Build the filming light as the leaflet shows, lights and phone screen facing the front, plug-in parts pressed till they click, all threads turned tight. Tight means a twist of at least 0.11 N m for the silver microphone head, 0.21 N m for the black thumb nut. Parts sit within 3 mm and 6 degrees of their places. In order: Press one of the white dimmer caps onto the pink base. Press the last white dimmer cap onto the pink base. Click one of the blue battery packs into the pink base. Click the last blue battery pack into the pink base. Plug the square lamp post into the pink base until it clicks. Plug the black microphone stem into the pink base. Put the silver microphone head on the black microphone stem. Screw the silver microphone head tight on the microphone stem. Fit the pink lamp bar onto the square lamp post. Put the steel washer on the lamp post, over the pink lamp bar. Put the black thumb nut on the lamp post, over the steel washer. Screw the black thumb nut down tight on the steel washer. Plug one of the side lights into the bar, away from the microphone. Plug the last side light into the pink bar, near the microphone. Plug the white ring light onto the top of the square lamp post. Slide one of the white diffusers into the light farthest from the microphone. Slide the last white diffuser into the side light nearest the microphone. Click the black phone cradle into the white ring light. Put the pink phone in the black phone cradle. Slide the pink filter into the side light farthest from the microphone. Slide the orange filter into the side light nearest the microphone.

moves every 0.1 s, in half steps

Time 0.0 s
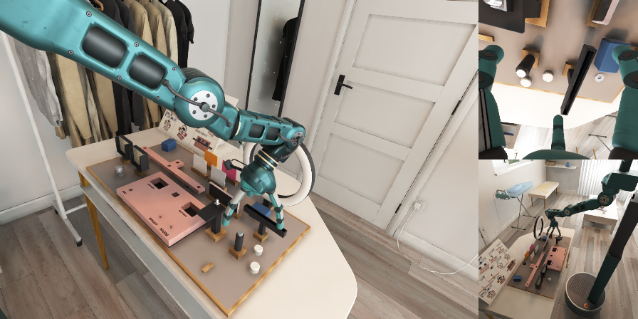C530 R523619384500600500586500552148t500416653i573542653m427542653e485536365

hold
R504498498500496500500t500506500i495497500m505497500
R510496497502488498500t500512500i490494500m510494500
R519494494502478496500t500511500i490494500m510494500
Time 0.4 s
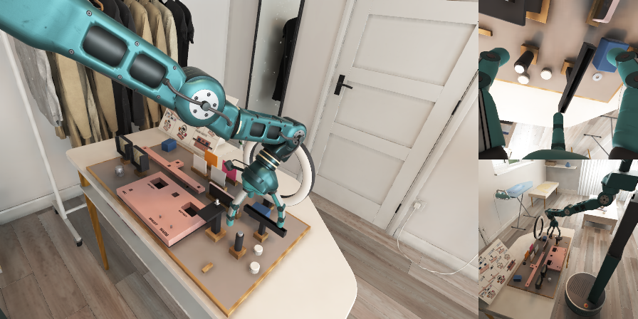C530 R525619384501600501582499557133t500425653i565537653m435537653e485536365

R523492490502470496500t500508500i491495500m509495500
R527490489502468496500t500506500i491495500m509495500
R527490487503466494500t500505500i491495500m509495500
R526490484502466496500t500506500i491495500m509495500
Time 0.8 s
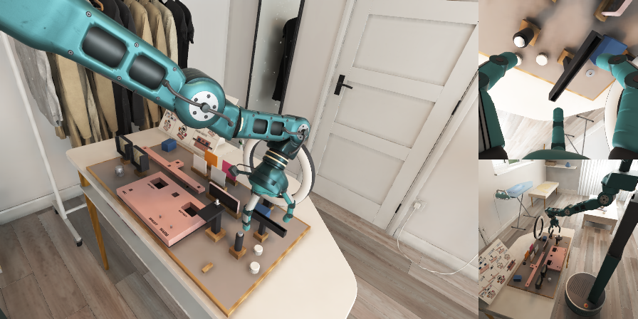C530 R531617381503600504565495576111t500433653i554531653m446531653e485536364

R520492482502466498500t500507500i491495500m509495500
R520492480500466496500t500508500i490494500m510494500
R518494476500466496500t500508500i490494500m510494500
R517496472500466498500t500508500i490494500m510494500
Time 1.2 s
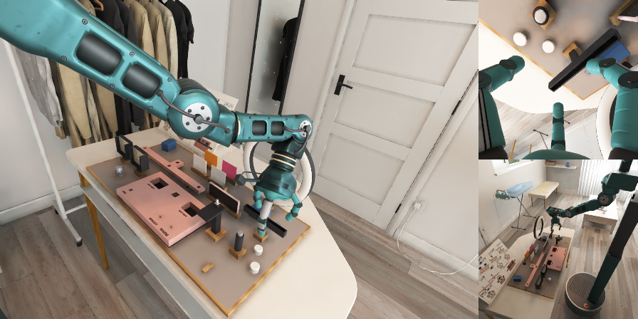C530 R535615377504600506543493590087t500443653i542524653m458524653e483541362

R513498469500468498500t500508500i490494500m510494500
R507502465500468496500t500508500i489494500m511494500
R500504462500466496500t500510500i489494500m511494500
R494508461500466498500t500512500i489493500m511493500
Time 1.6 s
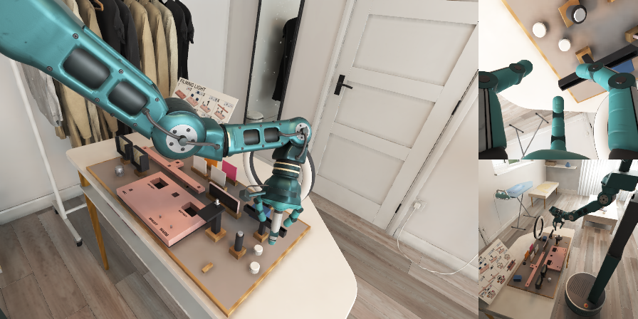C530 R536615369504600507519492598059t500455653i530517653m470517653e478548356

R488514463500466498500t500512500i495497500m505497500
R485518466498466500500t500513499i495497499m505497499
R483522470496466500500t500513499
R484528478496466502500t500507498i488493496m512493496
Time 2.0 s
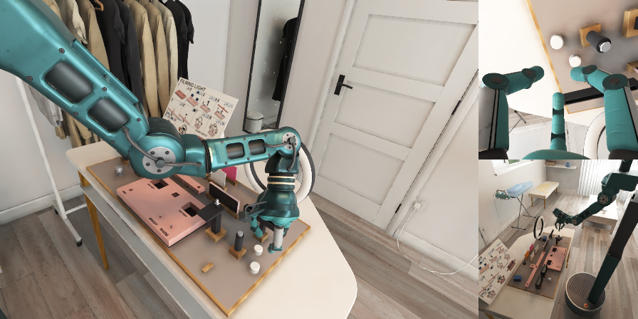C530 R533620362502600507493493600039t500471652i523513652m477513652e470556351

R486532483494466501500t500501500i499499500m501499500
R487536489494466501500t500502500i498499500m502499500
R485540492494468501500t500513496i489493494m511493494
R484544494494468501500t500501501i503502501m497502501
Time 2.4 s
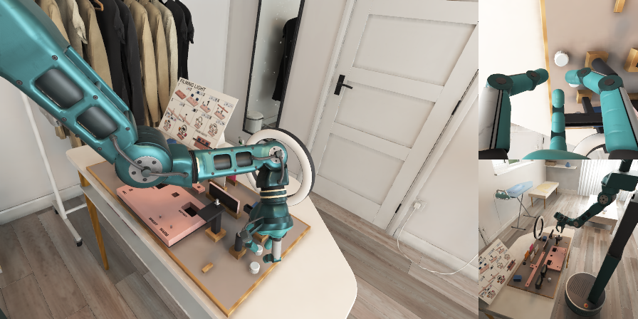C530 R530628359499600502468497595020t500479650i514508649m486508649e465560349

R484548498496468500500t500498501
R486542501496472498500
R490532501498480498500
R494518501500490498500
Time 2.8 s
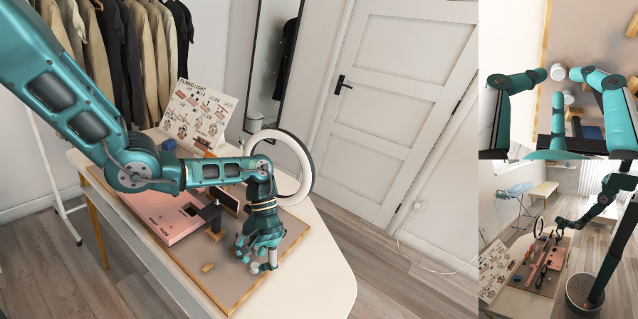C530 R527636359499600500451500587036t500474652i523513652m477513652e461563349

hold
hold
R500500500
R500504500
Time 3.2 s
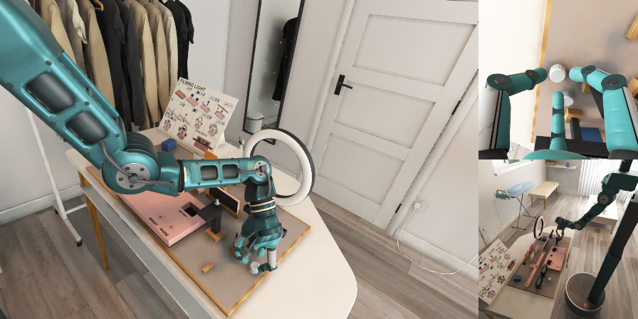C530 R527637359500600500451500587036t500474652i523513652m477513652e460564348

R500510498
R502518498500500498500
R502524500t500502500i498499500m502499500
R500520500t500504501i496498500m504498500
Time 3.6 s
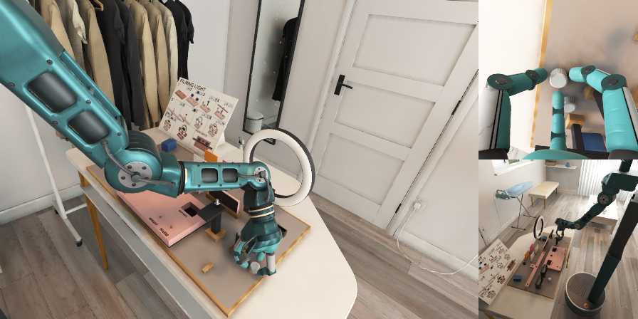C530 R527641359500600500451500587034t500475652i522513652m478513652e461563349

R500514500i496497500m504497500
R500508500t500504500i496497500m504497500
Rt500506500i496497500m504497500
Ri496497500m504497500
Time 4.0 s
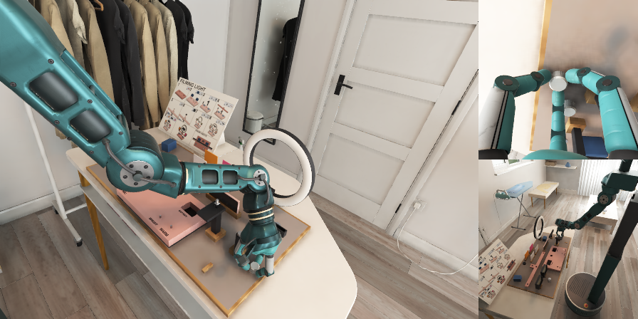C530 R527642359501600500451500587024t500481653i518510653m482510653e461563349

Rt500501500i499499500m501499500
Rt500506496i491495495m509495495
Rt500513493i483490490m517490490
Rt500517491i478488486m522488486
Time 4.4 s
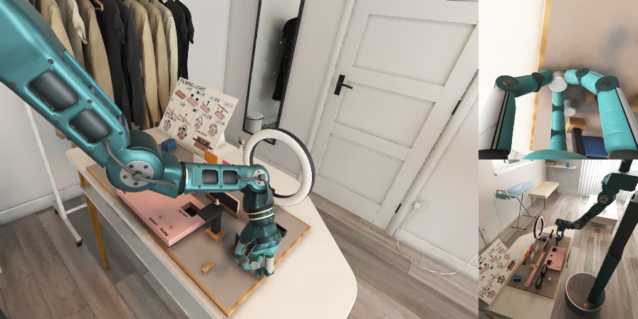C530 R527642359500600500451500587020t500482652i516509652m484509652e461563349

Ri479488487m521488487
R500498500
R500484500m520489488
R496470498
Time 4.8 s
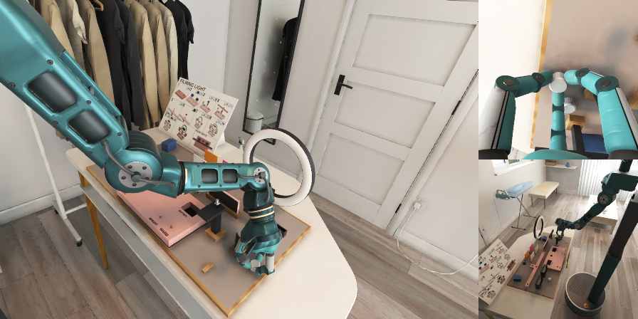C530 R527640359501600500451500587019t500483651i516509651m484509651e461563349

R483458490498496498500
R464448480498492498500
R436448472500490496500
R411456467499486494500
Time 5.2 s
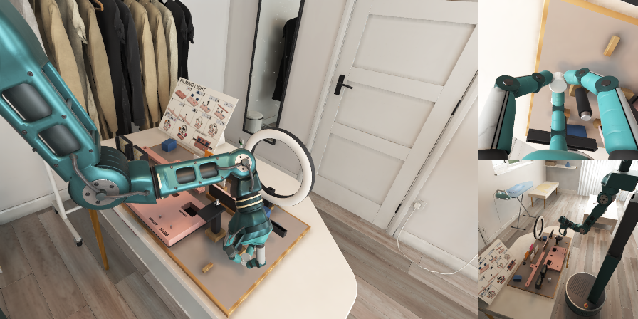C530 R517629354504600500445502584019t500483651i516509651m484509651e448569343

R396466474499482494500
R393474485498482496500
R391480501498480496500
R392484518500476498500
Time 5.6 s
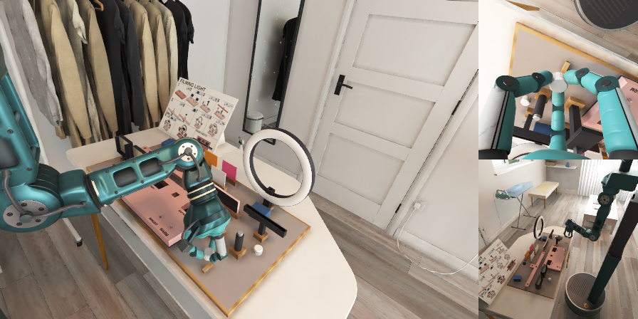C530 R494624352508600500434506575019t500483651i516509651m484509651e424574333

R400490538502474500500
R408496557502474504500
R424506575499476508500
R439518588499478510500
